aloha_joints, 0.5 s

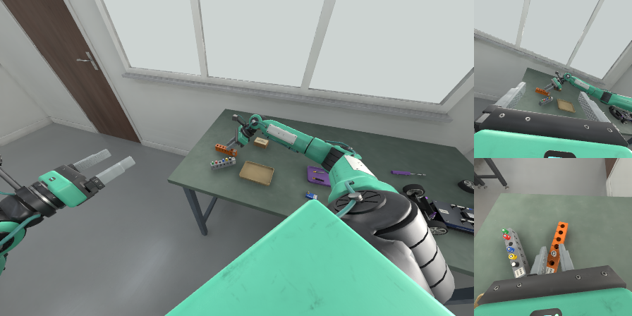R joints 40 56 -39 83 -85 59 -48, 682 -385 853, 41 56 -72, 81 -58 1, 24. L joints 37 37 -31 131 -112 42 13, 522 41 1129, 44 -90 -7, -87 -44 22, 110. Torso joints 610. Camera 122 -48 1404, 59 -41 -70, -57 -82 0
[0.650, 0.650, -0.535, 2.282, -1.962, 0.742, 0.221, 1.00, 0.691, 0.980, -0.683, 1.451, -1.490, 1.034, -0.840, 0.22, 0.610]

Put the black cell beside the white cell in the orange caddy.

[0.651, 0.649, -0.535, 2.281, -1.963, 0.742, 0.221, 1.00, 0.708, 1.020, -0.661, 1.524, -1.394, 1.153, -0.926, 0.22, 0.610]
